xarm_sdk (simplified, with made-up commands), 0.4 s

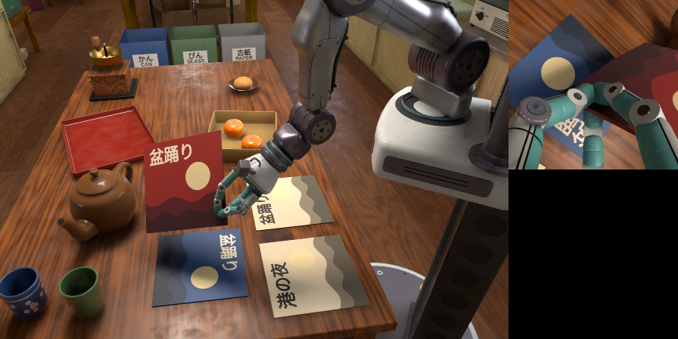R 353 352 149, 49 59 -64, 78 -63 2, 0, tips 0 -4 122, 3 2 123, -8 5 121. Camera 51 795 636, 38 -71 -60, -89 -46 -1
arm.set_servo_cartesian([353.1, 352.0, 148.8, 178.3, -50.3, 52.2])
arm.set_gripper_position(0)
arm.move_thumb(0.0, -4.2, 121.6)
arm.move_index(3.4, 1.9, 122.9)
arm.move_middle(-7.9, 4.5, 120.7)

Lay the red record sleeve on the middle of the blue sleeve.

arm.set_servo_cartesian([322.9, 406.8, 119.0, 219.0, -51.5, 11.1])
arm.set_gripper_position(277)
arm.move_thumb(0.0, 20.2, 101.9)
arm.move_index(-28.9, -16.7, 86.3)
arm.move_middle(20.6, -12.0, 92.5)
